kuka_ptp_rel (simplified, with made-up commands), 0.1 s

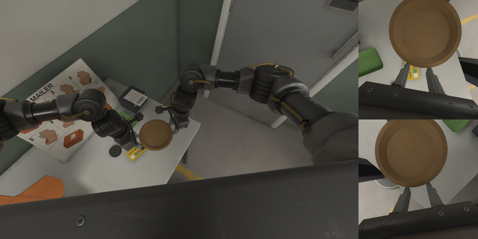R joints 64 13 -87 89 -74 -17 54, 449 -21 138, -7 24 -97, 96 28 0, 39. L joints 63 33 -93 115 -67 -29 89, 402 141 138, 7 -24 -97, -96 -29 0, 40. Torso joints 932. Base. Head -7 60. Camera 116 -8 791, 49 -6 -87, -12 -99 0

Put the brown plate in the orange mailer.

R: PTP_REL {A1 0.00, A2 0.02, A3 0.00, A4 0.16, A5 -0.04, A6 -0.07, A7 0.13}
L: PTP_REL {A1 0.00, A2 0.03, A3 -0.01, A4 0.14, A5 -0.03, A6 -0.08, A7 0.10}
SET_base({forward -4.5, left 0.0, turn_left 0.11})
